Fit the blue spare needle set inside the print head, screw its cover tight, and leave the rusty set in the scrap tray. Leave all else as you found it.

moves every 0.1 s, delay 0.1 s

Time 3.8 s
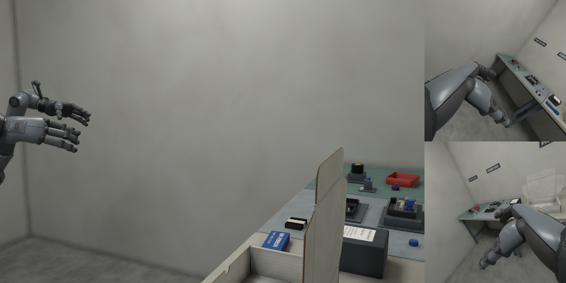C510 R398546524534550580594485469096t517487622i529606624m506607625r482607621e324604467 L363547668564540434430495429096t517513622i529394624m506393625r482393621e273608672

hold
R500498500 L500498500
R500493500e500493500 L500493500e500493500
R500486500e499486500 L500486500e499485499
R499479500e500479500 L499479500e500479500
R499475500e503476499 L499475500e502477502
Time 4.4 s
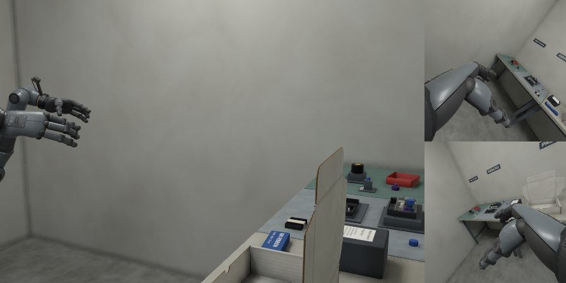C510 R399541524534550580594485469096t517487622i529606624m506607625r482607621e324601467 L363542668564540434430495429096t517513622i529394624m506393625r482393621e273605672

R500475500e503476499 L500475500e502477502
R500477500e502478499 L500477500e501478501
R500479500e500479500 L500479500e501479500
R500480500e499480500 L500480500e500480500
R500480500e499480500 L500481500e499480499
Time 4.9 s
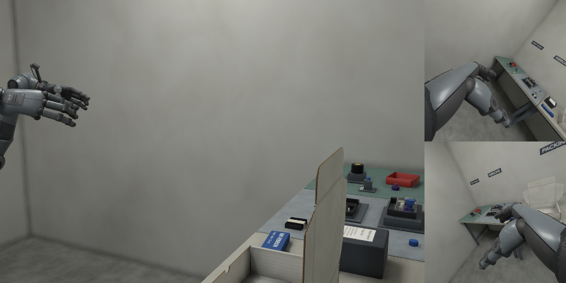C510 R398528524534550580594485469096t517487622i529606624m506607625r482607621e325588467 L363529668564540434430495429096t517513622i529394624m506393625r482393621e274592672

R500480500e499480500 L500480500e499480500
R500480500e499480500 L500480500e500480500
R500480500e500480500 L500479500e500480500
R500480500e500480500 L500480500e500480500
R500482500e498482501 L500482500e498482498
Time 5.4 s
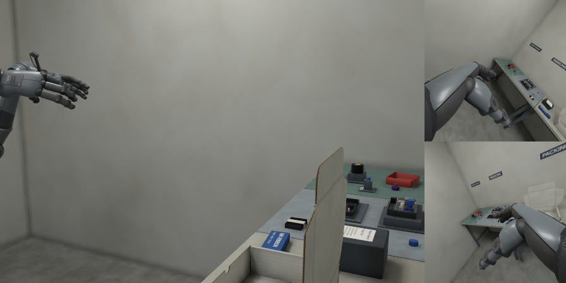C510 R398517524534550580594485469096t517487622i529606624m506607625r482607621e325577467 L363518668564540434430495429096t517513622i529394624m506393625r482393621e274581672

R500488500e495487502 L500489500e496486496
hold
hold
R500500500 L500499500
hold
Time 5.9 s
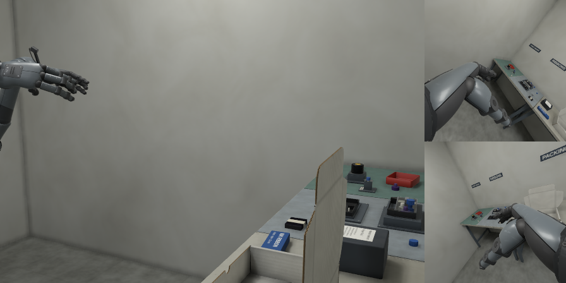C510 R398513524534550580594485469096t517487622i529606624m506607625r482607621e324572467 L363515668564540434430495429096t517513622i529394624m506393625r482393621e273576671

hold
hold
L500500500 B504500501
B510500503
B517500506
B523500509
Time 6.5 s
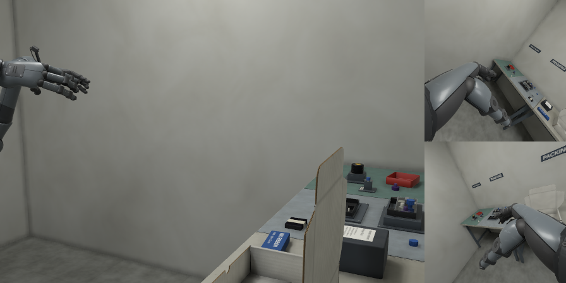C510 R401513525534550580594485469096t517487622i529606624m506607625r482607621e326572468 L365514669564540435430495429096t517513622i529394624m506393625r482393621e275575672

B529500511
B535500513
B541501514
B546501516
B550501516
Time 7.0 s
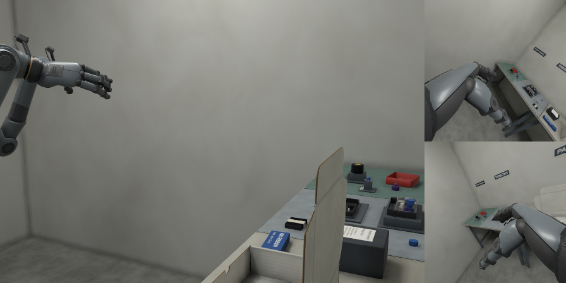C510 R420513538530550581595485474096t517487622i529606624m506607625r482607621e346572476 L377514680567540438434495425096t517513622i529394624m506393625r482393621e286575678

B555501517
B559501519
B563501521
R501500501 L500500501 B566501522
B568502523
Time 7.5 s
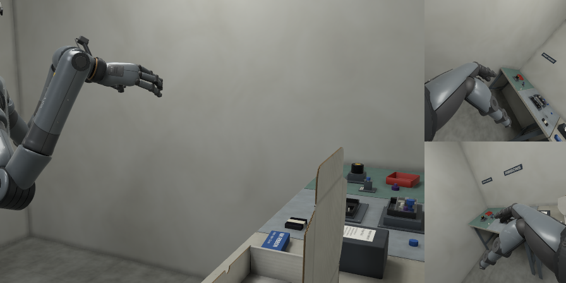C510 R452513560524550583597485481096t517487622i529606624m506607625r482607621e381572493 L399514699571540443439495421096t517513622i529394624m506393625r482393621e307575690

B570502524
B572502523
B573502522
B572502523
B572502523
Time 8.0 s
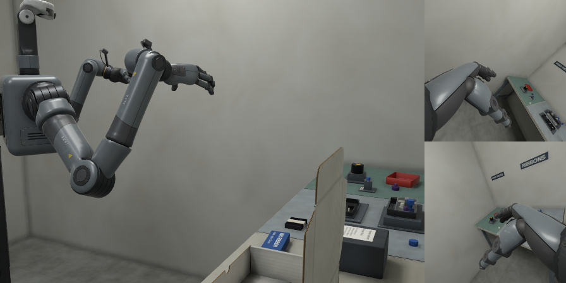C510 R488513591516550585598485490096t517487622i529606623m506607625r482607621e423572517 L422514725576540449447495416096t517513622i529394624m506393625r482393621e331575707

B570502522
B569501522
B568501522
B565501521
B561501521
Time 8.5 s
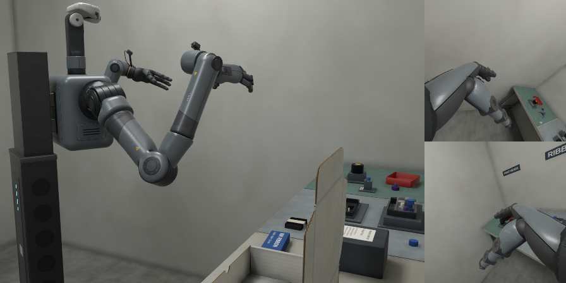C510 R520513624509550586599486498096t517487622i529606623m506607625r482607621e462571545 L444514751580540456454495411096t517513622i529394624m506393625r482393621e354575726

B557501519
B553501518
L499499499 B548501516
B542501514
B537501512
